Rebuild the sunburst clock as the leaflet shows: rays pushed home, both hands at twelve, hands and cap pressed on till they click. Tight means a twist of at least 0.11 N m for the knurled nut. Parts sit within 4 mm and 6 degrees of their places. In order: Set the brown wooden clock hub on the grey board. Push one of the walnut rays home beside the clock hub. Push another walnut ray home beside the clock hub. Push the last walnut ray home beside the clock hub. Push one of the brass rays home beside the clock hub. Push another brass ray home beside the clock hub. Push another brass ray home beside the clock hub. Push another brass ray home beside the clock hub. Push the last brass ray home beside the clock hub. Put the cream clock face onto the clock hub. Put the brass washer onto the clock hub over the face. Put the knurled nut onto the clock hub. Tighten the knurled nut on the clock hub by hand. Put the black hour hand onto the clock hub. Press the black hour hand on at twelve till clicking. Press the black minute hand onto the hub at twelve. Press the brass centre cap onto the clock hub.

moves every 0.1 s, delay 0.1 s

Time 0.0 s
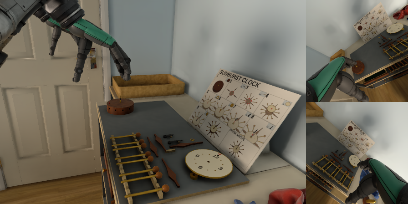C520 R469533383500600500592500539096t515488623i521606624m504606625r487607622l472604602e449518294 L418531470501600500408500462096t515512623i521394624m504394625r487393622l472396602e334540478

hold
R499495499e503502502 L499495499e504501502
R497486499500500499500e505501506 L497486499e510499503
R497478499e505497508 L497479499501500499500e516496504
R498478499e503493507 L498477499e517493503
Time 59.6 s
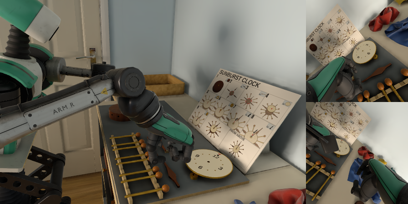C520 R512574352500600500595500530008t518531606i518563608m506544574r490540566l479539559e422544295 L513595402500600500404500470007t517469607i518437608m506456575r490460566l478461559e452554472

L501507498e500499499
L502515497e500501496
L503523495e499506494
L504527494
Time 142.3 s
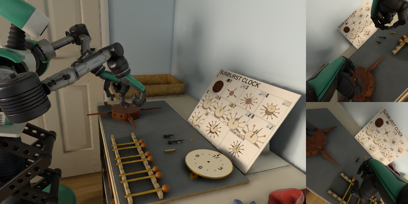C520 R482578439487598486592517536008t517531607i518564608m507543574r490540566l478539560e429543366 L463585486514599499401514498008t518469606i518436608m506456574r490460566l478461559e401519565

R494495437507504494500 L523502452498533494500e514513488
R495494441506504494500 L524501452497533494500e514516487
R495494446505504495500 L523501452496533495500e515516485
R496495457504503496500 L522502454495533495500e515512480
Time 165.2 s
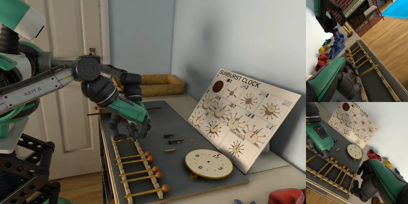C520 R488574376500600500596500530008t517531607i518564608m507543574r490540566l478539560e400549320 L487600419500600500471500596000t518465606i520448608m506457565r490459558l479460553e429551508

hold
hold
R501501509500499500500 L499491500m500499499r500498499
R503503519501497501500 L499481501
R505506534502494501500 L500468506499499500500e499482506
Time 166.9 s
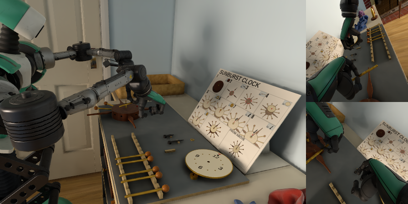C520 R501587447488599511574501567008t517531607i518564608m507543574r490540566l478539560e451547352 L483585479497600495427501568000t518465606i520448608m506455563r490457556l478459551e402541555

R511509560503490502500e525504551 L493499561499484502500e465502523
R510511560503490503500e522508554 L494500562499484501500e466502519
R510510559504490502500e517509556 L494501562499484501500e468503518
R510509555504491502500e512509554 L494500561499485501500e469503514
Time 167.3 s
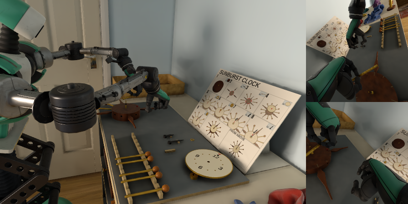C520 R505590468483598512565502576008t517531607i518564608m507543574r490540566l478539560e459548369 L481585501496600493415501552000t518465606i520448608m506455563r490457556l478459551e391542562

R509507548503492501500 L494500561499485501500e470503512
R506506535502494501500 L493501561499484501500e474502509
R505504522501496500500 L493505559499484501500
R503500510 L495517547499487501500
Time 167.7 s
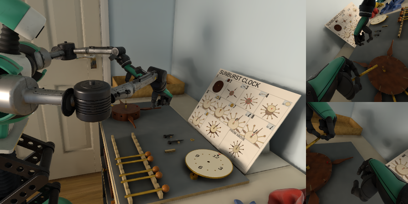C520 R508594488478597513555501583008t517531607i518564608m507543574r490540566l478539560e463552389 L479586526497599490405500532000t518465606i520448608m506455563r490457556l478459551e379543568

R501501502 L496534533500492501500
L499543517
L500543506
L500534500
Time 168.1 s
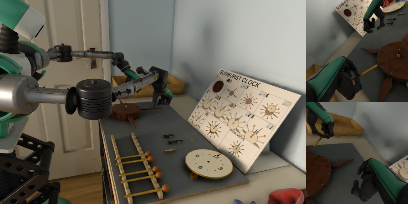C520 R509594491478597513554500584008t517531607i518564608m507543574r490540566l478539560e462552392 L478597541497599488402499520000t518465606i520448608m506455563r490457556l478459551e374547569

L499522499
L499510499
L499503499500499500500
hold
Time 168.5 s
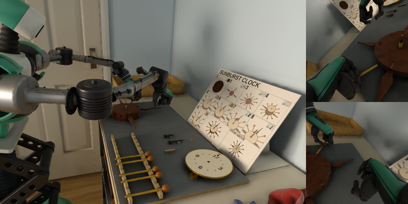C520 R509594491478597514554500584008t517531607i518564608m507543574r490540566l478539560e462552392 L478608541497599489402499520000t518465606i520448608m506455563r490457556l478459551e374550569

L500499500
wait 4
R500500499
hold
hold
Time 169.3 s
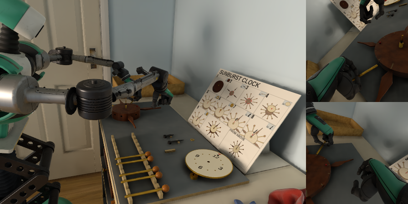C520 R509595491478597514554500584008t517531607i518564608m507543574r490540566l478539560e462552392 L478608541497599489402499519000t518465606i520448608m506455563r490457556l478459551e374550569

hold
L503499499501500499500e502496500
L505499498502501499500
L504499496
L501500495501500500500
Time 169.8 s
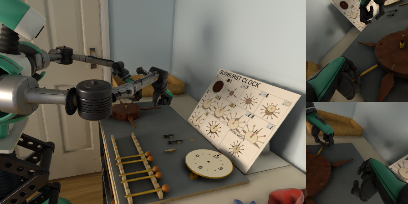C520 R509595491478597513554500584008t517531607i518564608m507543574r490540566l478539560e463552392 L480608540498599490402500520000t518465606i520448608m506455563r490457556l478459551e375549569

L499500496
hold
hold
hold
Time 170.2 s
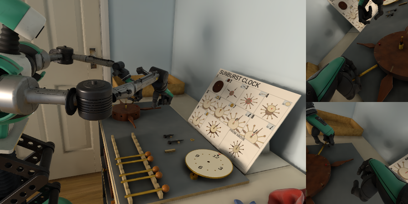C520 R509594491478597514554500584008t517531607i518564608m507543574r490540566l478539560e463552392 L480608539498600491402500519000t518465606i520448608m506455563r490457556l478459551e375549569

hold
L500499499
L499500498499500501500
L499500496
L499500495
L499499492
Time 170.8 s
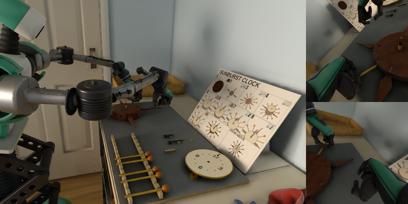C520 R509595491478597514554500584008t517531607i518564608m507543574r490540566l478539560e463552392 L479608538497599490402499519000t518465606i520448608m506455563r490457556l478459551e376549569

L498499490
L497499488
L498500488
L498500490
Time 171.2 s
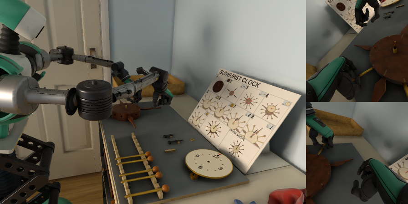C520 R509595491478597514554500584008t517531607i518564608m507543574r490540566l478539560e463552392 L479608534497599490402499519000t518465606i520448608m506455563r490457556l478459551e376549569

L499500493
L499499496
hold
hold
hold
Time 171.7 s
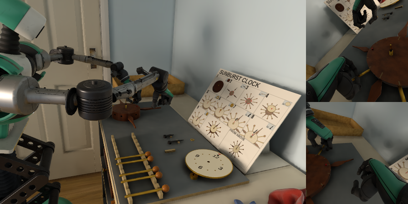C520 R509595491478597513554500584008t517531607i518564608m507543574r490540566l478539560e463552392 L478608532497599490402499519000t517465606i520448608m506455563r490457556l478459551e376549569

Lt500497499i500502499
Lt501500500i500501500
Lt500501500i500499500
Lt500502500i500498500
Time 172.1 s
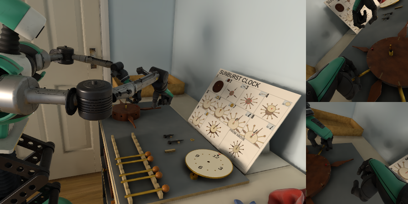C520 R509595491478597513554500584008t517531607i518564608m507543574r490540566l478539560e463552392 L478608531497599490402499519000t517465606i519448608m506455563r490457556l478459551e376549569

Lt500503500i500497500
Lt500506501i499491500m500501503r500502502l500501501
Li498491500m500500506r500501504l500501503
Lt500502500m500500506r500503505l501503504
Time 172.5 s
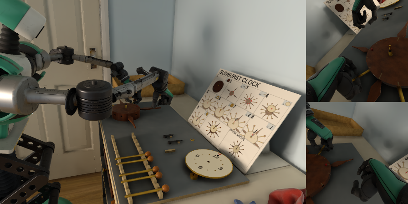C520 R509595491478597514554500584008t517531607i518564608m507543574r490540566l478539560e463552392 L478608531497599490402499520006t517470607i519442608m506456564r490458557l478459552e376549569

Lt500498500m500500506r500501506l501501505
Lm500501505
R499498495500501500500 L500495500m500500502r500500504l500500502
R498497487500502500500 L499486500m500500502l500500502
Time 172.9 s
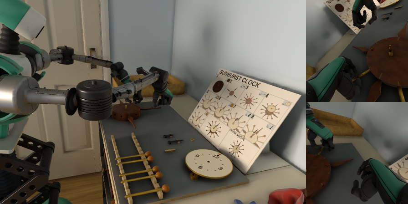C520 R509595490478597514554500584008t517531607i518564608m507543574r490540566l478539560e463552392 L478608531497599490402499519008t517469607i518437608m506456572r490460563l479461557e376549569

R496495474499504499500 L499474500t500500499m500500502r500500502
R493492461498507498500 L500463499r500500502l500500502
R492490450498509497500e492489448 L501457492500502499500e502486499
R491489444498510497500e487488445 L503456480500505498500
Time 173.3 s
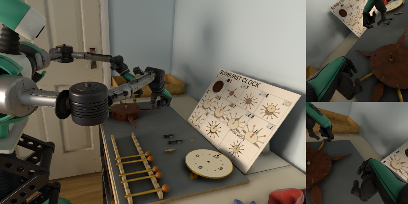C520 R507592479482597514561500580008t517531607i518564608m507543574r490540566l478539560e462551381 L478597531497599490402499520007t517469606i518437608m506456574r490460566l478461559e375547569

R490489441497510498500e482490445 L505467464500509497500
R490488439497510498500e478492448 L508483448499513496500
R490489439497510498500e474494450 L509496438499515495500
R491488439497510498500e470496452 L510499435498516494500
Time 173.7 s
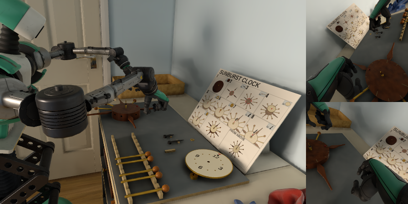C520 R503588455488598513571500570008t517531607i518564608m507543574r490540566l478539560e454547358 L480586515501599489406504533007t517469606i518437608m506456574r490460566l478461559e380543567

R490489440497510498500e468497457 L509500435498516493500
R490488440496510498500e466497461 L509500436498516493500
R490488440496511498500 L509499436499516493500
R490489439496511499500 L509499436499516494500
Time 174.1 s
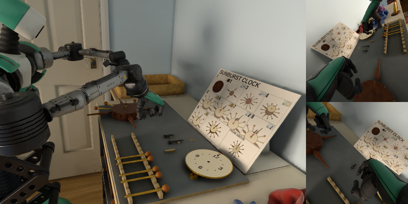C520 R498584430493599510581500559008t517531607i518564608m507543574r490540566l478539560e441546340 L483586488507599486416513553007t517469606i518437608m506456574r490460566l478461559e392543562

R491488439496510499500 L509500436498515494500
R491488439496510499500 L509500436497515494500e534506473
R491488440496510499500 L510500436496516494500e533506470
R490489440496511499500 L510500436495516495500e533509466
